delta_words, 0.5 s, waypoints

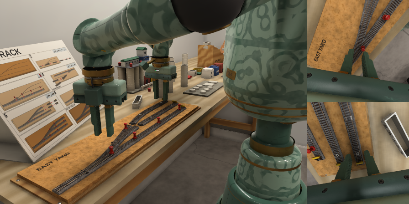R 21 287 932, -1 100 0, -84 0 54, 30. L -124 250 550, 0 100 0, 97 0 -23, 21. Base. Camera 318, -1 31 95, 100 3 0

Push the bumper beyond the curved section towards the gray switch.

R down 17 tipaway 0 L right 0 B500500500
